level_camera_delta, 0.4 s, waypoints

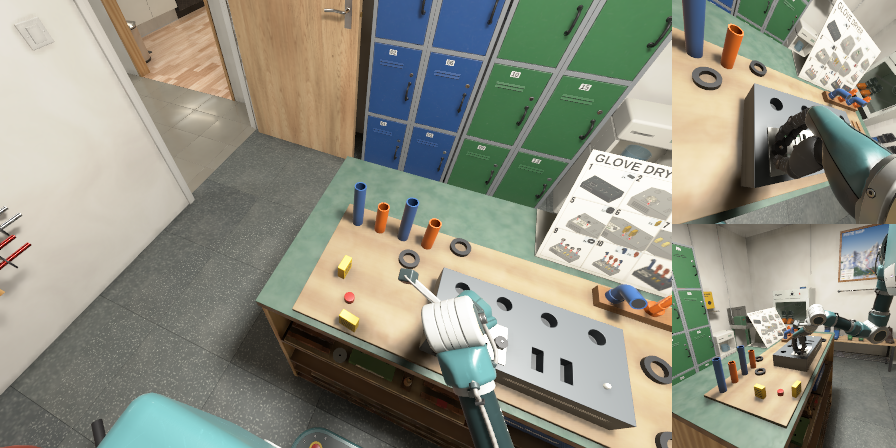R 241 628 232, 0 100 0, 80 0 60, 20, tips 12 29 124, 24 65 126, 6 64 126, -9 41 57, -22 41 51. Base. Camera 732, 0 79 62, 100 0 0

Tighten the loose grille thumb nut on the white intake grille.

R500501499500502500515t502492500i500508499m500509499r500500503l501499503 B500500500
